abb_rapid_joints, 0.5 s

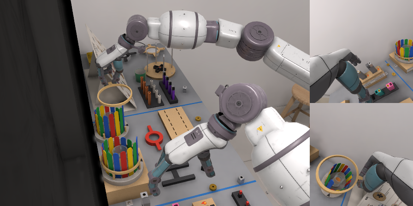R joints -22 131 48 41 123 -55 -15, 938 -695 212, 3 -5 -100, 100 -5 4, 1, tips 21 42 153, 24 72 155, 9 55 79. L joints 138 16 -67 78 63 -99 55, 858 -53 331, 0 0 -100, -100 0 0, 119, tips 22 14 152, 30 -130 154, 6 -130 154. Torso joints 274. Base. Camera 1068 451 975, -21 -77 -61, -96 27 -1
T_ROB_R: MoveAbsJ [-22.1,130.8,47.7,40.9,122.6,-55.5,-14.6], vmax, fine, tool0;
T_ROB_R: g_MoveTo 1.3;
T_ROB_R: Set_thumb [20.8,41.8,152.7];
T_ROB_R: Set_index [24.0,72.1,155.2];
T_ROB_R: Set_middle [8.5,55.0,78.9];
T_ROB_L: MoveAbsJ [138.5,15.8,-66.9,78.4,62.9,-99.5,55.5], vmax, fine, tool0;
T_ROB_L: g_MoveTo 119.0;
T_ROB_L: Set_thumb [21.5,13.6,151.9];
T_ROB_L: Set_index [29.9,-129.6,153.6];
T_ROB_L: Set_middle [5.8,-130.1,154.5];
Set_torso [273.7];
Set_base [0.0,0.0,0.0];

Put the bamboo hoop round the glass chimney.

T_ROB_R: MoveAbsJ [-29.8,134.9,51.5,29.4,126.5,-56.0,-21.0], vmax, fine, tool0;
T_ROB_R: g_MoveTo 0.0;
T_ROB_R: Set_thumb [24.7,56.8,148.7];
T_ROB_R: Set_index [27.1,55.9,149.8];
T_ROB_R: Set_middle [8.5,56.0,78.9];
T_ROB_L: MoveAbsJ [138.5,15.9,-66.8,78.5,63.0,-99.5,55.5], vmax, fine, tool0;
Set_base [0.0,0.1,0.0];
